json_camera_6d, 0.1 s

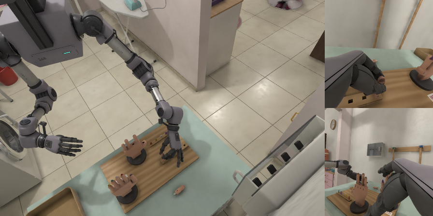R -416 164 1001, 82 13 56, 55 5 -83, 96, tips 15 -12 123, 26 105 124, 5 106 125, -16 106 122, -40 102 103. L 4 243 1056, -54 76 35, -55 -64 54, 12, tips 14 -31 126, 21 -57 127, 5 -58 128, -19 -133 108, -44 -122 85. Base. Camera 1082, -11 -59 -80
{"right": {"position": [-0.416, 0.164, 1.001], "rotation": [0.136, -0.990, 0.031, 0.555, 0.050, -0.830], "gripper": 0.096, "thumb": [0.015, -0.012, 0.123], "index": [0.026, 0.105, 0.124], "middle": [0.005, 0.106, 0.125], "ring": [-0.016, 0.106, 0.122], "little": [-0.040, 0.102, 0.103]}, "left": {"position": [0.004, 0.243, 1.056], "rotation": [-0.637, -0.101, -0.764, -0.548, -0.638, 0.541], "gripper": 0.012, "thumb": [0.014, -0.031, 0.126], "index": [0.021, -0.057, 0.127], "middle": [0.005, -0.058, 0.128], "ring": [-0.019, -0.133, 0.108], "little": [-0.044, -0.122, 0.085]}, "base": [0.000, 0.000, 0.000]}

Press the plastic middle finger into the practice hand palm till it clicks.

{"right": {"position": [-0.417, 0.164, 1.002], "rotation": [0.136, -0.990, 0.031, 0.555, 0.051, -0.830], "gripper": 0.096, "thumb": [0.015, -0.012, 0.123], "index": [0.026, 0.105, 0.124], "middle": [0.005, 0.106, 0.125], "ring": [-0.016, 0.106, 0.122], "little": [-0.040, 0.102, 0.103]}, "left": {"position": [0.003, 0.240, 1.052], "rotation": [-0.635, -0.101, -0.766, -0.548, -0.640, 0.539], "gripper": 0.000, "thumb": [0.017, -0.059, 0.117], "index": [0.020, -0.046, 0.124], "middle": [0.005, -0.046, 0.123], "ring": [-0.019, -0.133, 0.109], "little": [-0.045, -0.122, 0.085]}, "base": [0.000, 0.000, 0.000]}
